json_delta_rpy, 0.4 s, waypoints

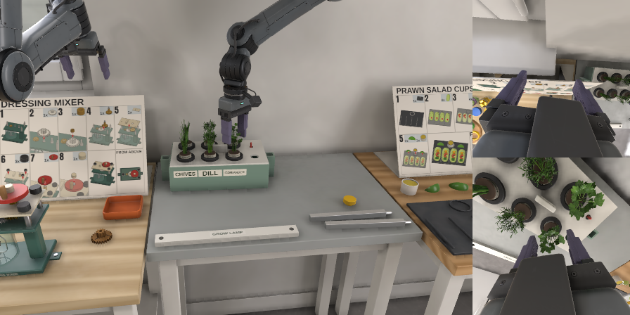R 300 -157 161, 0 1 -100, 76 -65 -1, 59. L 356 270 332, 34 0 -94, 0 -100 0, 94. Base. Camera -758 -154 617, 89 -1 -45, 0 -100 1

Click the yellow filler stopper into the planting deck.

{"right": {"position": {"x": -0.7, "y": -1.3, "z": 8.2}, "rotation": {"roll": 0.1, "pitch": -0.1, "yaw": 0.0}, "grip": 0.72}, "base": {"forward": 0.0, "left": -0.1, "turn_left": 0.0}}
